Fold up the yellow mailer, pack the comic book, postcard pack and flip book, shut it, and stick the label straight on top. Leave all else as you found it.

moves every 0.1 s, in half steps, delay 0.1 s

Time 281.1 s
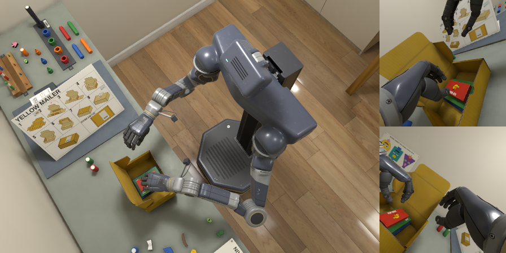C570 R423822350460573444457431442029t515525624i521569625m504569625r488569621l472571609e468865439 L440844313458590510588543479023t515472624i521434625m504433625r487433621l472431610e550843278

R502432484516522486500i500499500m500499500e383390438 L571504447504538508500
R496446468514520488500i500501500e415398431 L569504449504538508500t500503500i500497500m500497500r500497500l500497500
R487454442514518488500t500505499i500498500e437400415 L563506451504536508500i500498500m500498500
R483456418514520486500t500501500i500498500m500499500r500499500e456400399 L551508453504536510500t500503500i500497500m500497500r500497500l500497500
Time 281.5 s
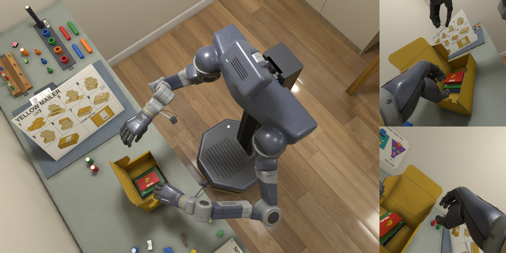C570 R423808347460583460440444443028t515525624i521569625m504568625r488569621l472570609e442842426 L454844302458587524577548458030t515476624i521431625m504430625r487430621l473428610e564845280

R479456406514520486500t500504500i500499500e476402394 L529512462506536510500
R479460404512518488500t500499500i500498500m500499500r500499500l501499500e495408400 L510516472508534508500t500503500i500497500m500498500r500497500l500498500
R479470412510516490500t500503500m500499500 L492522478510534508500
R479478422506512492500t500499500i500499500 L480524482512534510500t500502500i500498500m500498500l500498500
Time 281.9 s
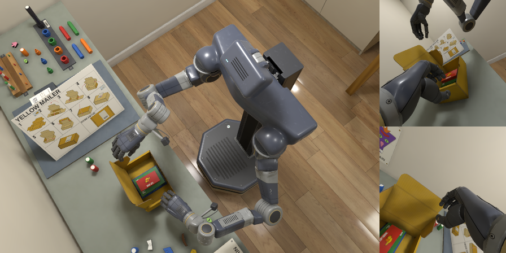C570 R419799328465590474427457448024t515529624i521567625m504567625r488568621l472570609e436821404 L461847294460583539560556443036t515479624i521428625m504427625r487427621l473425610e563846280

R483488444504508494500t500499500 L478520488510526508500
R488496468502504498500 L484514492506518506500
R494500488 L492506498
L498500502500502502500
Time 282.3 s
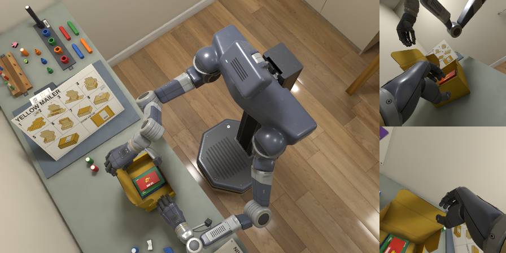C570 R415796314469593481421463451024t515528624i521566625m504567625r488567621l473569609e438812393 L457851291464577553544564437040t515480624i521426625m504426625r487425621l473423610e551843278

hold
hold
hold
hold
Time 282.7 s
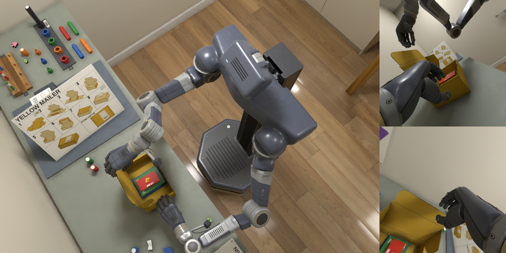C570 R415796314468593480421463451024t515527624i521566625m504567625r488567621l473569609e438812393 L457851291464576553543565437040t515480624i521426625m504425625r487425621l473423610e551843278

R498500504 L500498504
R498500506 L500498506
hold
hold
hold
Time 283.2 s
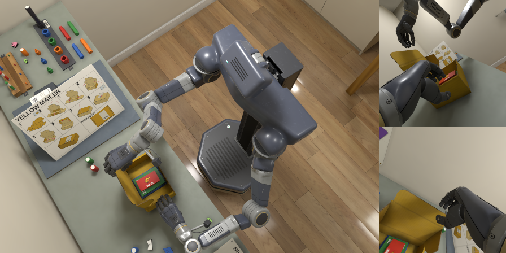C570 R414796314468593480421462451024t515527624i521566625m504567625r488567621l473569609e438812393 L457851291464576553543564437040t515480624i521426625m504425625r487425621l473423610e551843279

R498510500r500498500l500498500 L500508504
R492522498t500505499i500498499m500498499r500496500l500496500 L500518504
R488534496t500503500i500497500m500496500r500498500l500497500 L500522502
R486540494t500504500i500498500m500499500r500496500l500496500 L500518502
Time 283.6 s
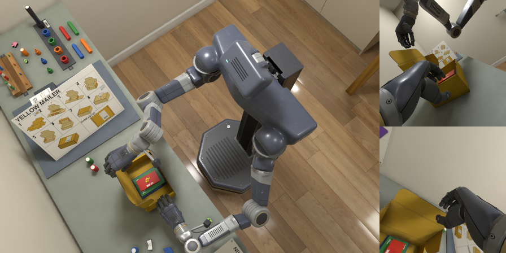C570 R413798314468593480421462451023t515528624i521566625m504566625r488566621l473568609e438814393 L457853291464576553543564437040t515480624i521426625m504425625r487425621l473423610e551844279

R490532496t501509497i500496499m500498499 L500512504
R494516500t500502500i500497500m500497500 L502510504
Rt500505499i500497500m500497500 Lm500502500
Rt499497502i500501501m500499501 L500508504
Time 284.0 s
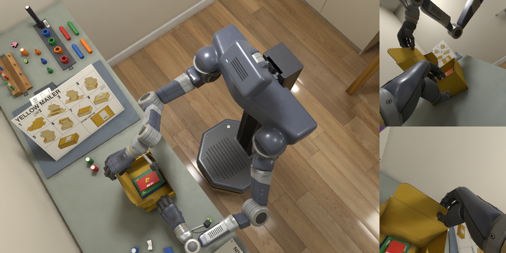C570 R411805312468593480421462451012t516536622i521562624m504563624r488562621l473564609e439818395 L457856291463576554542565437041t515480624i521425625m504423625r487425621l473423610e550845280

R500500502t500501500i500499500r500496500l500496500 Li500502500m501504500
Rt501507498i500496499m500497499
Rt500502500i500496500m500495500 Li500503500m500505500
Rt500501501 Lm500505500
